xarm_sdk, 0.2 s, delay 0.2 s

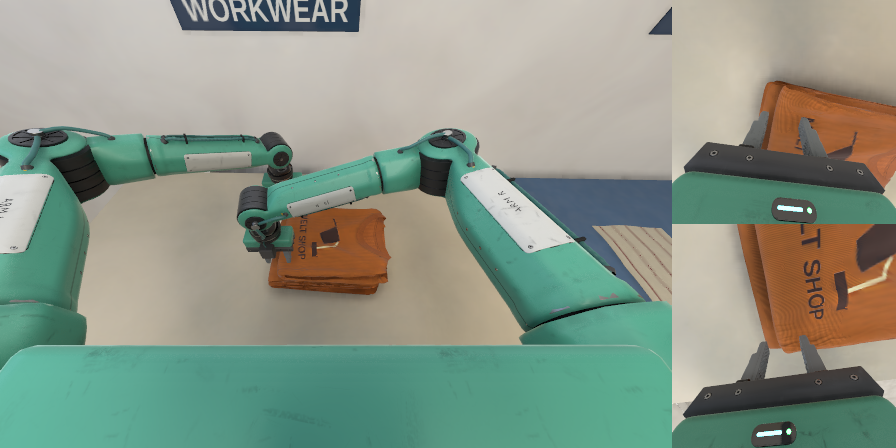R 430 161 124, 0 -1 -100, 1 -100 1, 45. L 623 155 127, 1 0 -100, 1 -100 0, 45. Base. Head 0 53. Camera 131 3 677, 60 0 -80, 0 -100 0
right.set_servo_cartesian([430.3, 160.9, 123.8, 179.4, 0.3, 0.7])
right.set_gripper_position(351)
left.set_servo_cartesian([623.0, 155.3, 127.4, 179.8, -0.3, 0.6])
left.set_gripper_position(351)
base.move(0.0, 0.0, 0.0)
head.move(0.0, 52.7)

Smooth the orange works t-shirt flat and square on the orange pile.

right.set_servo_cartesian([430.2, 133.8, 124.1, 179.4, 0.3, 0.6])
left.set_servo_cartesian([622.3, 129.1, 127.4, 179.8, -0.3, 0.5])
base.move(-0.1, 23.7, 0.0)
head.move(0.0, 52.6)
